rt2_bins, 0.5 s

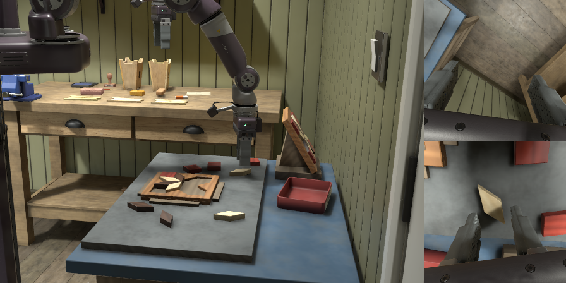R 530 -297 64, 0 0 -100, 22 98 0, 42. L 404 137 343, 0 0 -100, 0 100 0, 94. Base. Camera 14 -1547 488, 31 91 -27, 95 -32 1

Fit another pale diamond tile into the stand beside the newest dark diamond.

0 129 128 115 127 128 128 161 128 128 128 128 128 128 0 128 128 128
